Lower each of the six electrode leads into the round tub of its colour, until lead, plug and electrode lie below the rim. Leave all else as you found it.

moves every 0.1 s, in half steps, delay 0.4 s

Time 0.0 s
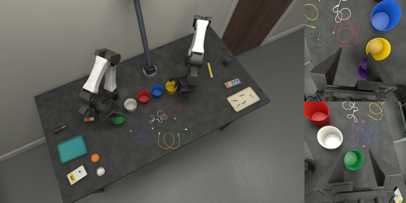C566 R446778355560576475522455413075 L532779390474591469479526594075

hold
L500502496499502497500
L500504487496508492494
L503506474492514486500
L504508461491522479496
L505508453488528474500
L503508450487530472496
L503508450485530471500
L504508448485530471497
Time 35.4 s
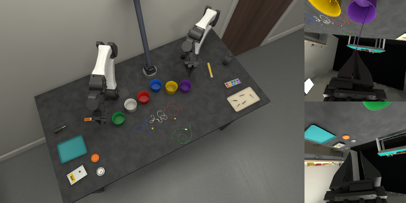C566 R425766332501569428600502503025 L550767409504559419599507510003

L499534497
L499518497502500501500
hold
hold
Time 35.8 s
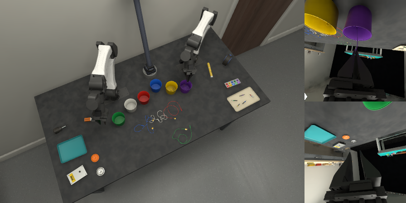C566 R425766332501569428600502503025 L550781409505566425599506511003

hold
hold
hold
hold
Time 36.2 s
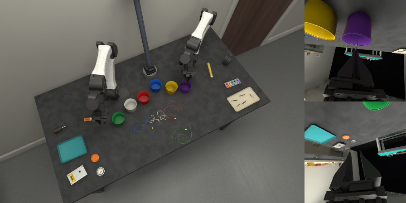C566 R425766332501569428600502503025 L550784409505567426599506512003

hold
hold
hold
hold
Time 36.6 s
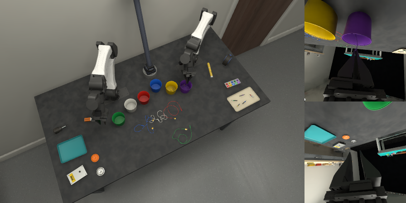C566 R425766332501569428600502503025 L550784409505567426599506512003

hold
hold
hold
hold
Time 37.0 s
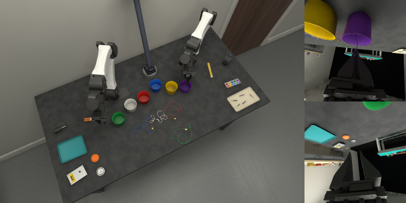C566 R425766332501569428600502503025 L550784409505567426599506512003

hold
hold
hold
hold
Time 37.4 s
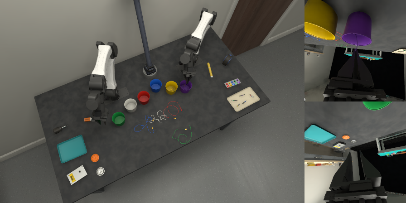C566 R425766332501569428600502503025 L550784409505567426599506512003

hold
hold
hold
hold
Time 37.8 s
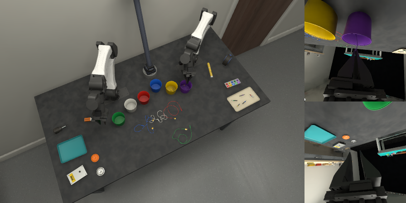C566 R425766332501569428600502503025 L550784409505567426599506512003

hold
hold
hold
hold
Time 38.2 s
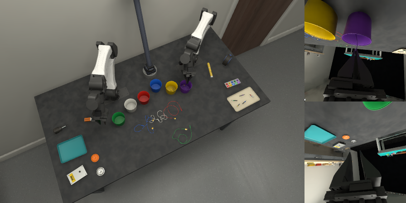C566 R425766332501569428600502503025 L550784409505567426599506512003

hold
hold
hold
hold
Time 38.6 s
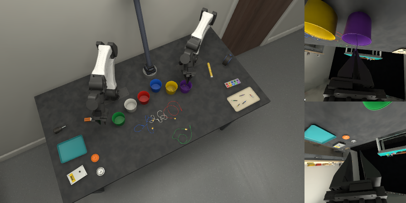C566 R425766332501569428600502503025 L550784409505567426599506512003

hold
L497526497
L496550492
L497564490
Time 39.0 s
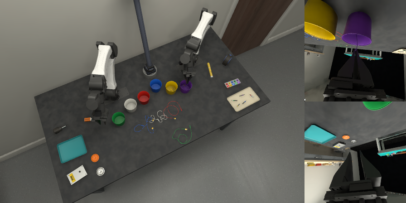C566 R425766332501569428600502503025 L550784409505567426599506512003

L495558490499500502523
L496538494
L499518497500500500500
hold
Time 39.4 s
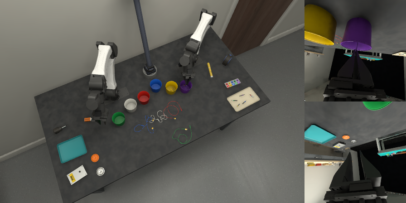C566 R425766332501569428600502503025 L550790408505567426599506512003

hold
hold
hold
hold
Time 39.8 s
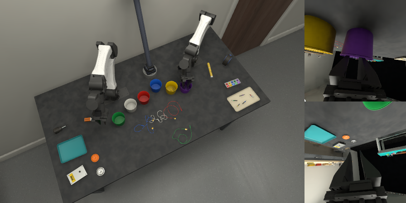C566 R425766332501569428600502503025 L548796407503568427599507510026

hold
hold
hold
hold
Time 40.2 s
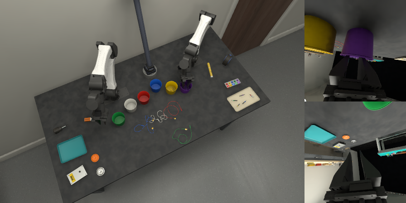C566 R425766332501569428600502503025 L548796407503568427599507510026

hold
L505488498498494499500
L507468498500490500500
L505442498502486501500
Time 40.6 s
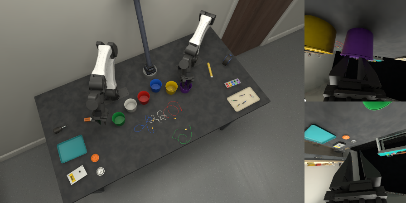C566 R425766332501569428600502503025 L548796407503568427599507510026

L499424491502484501500
L493430472504476501500
L488450453506468502500
L481484431508464503500
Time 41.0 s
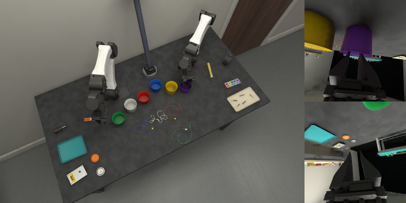C566 R425766332501569428600502503025 L549792407505568427599507513026

L475514416509462503500
L473534407509462503500
L472542402508462503500
L475540406508462503500
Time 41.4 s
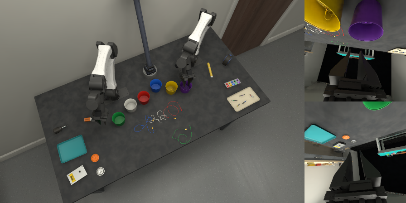C566 R425766332501569428600502503025 L547781401516570430595508529026

L479538413508464503500
L486528435506472502500
L491522456504482501500
L496512477502490501500
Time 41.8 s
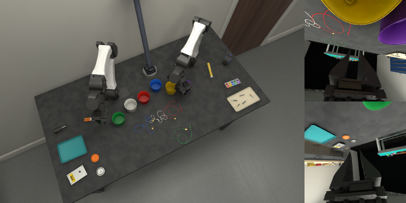C566 R425766332501569428600502503025 L542787383529574440585508551026

hold
hold
hold
L505514498499494497500
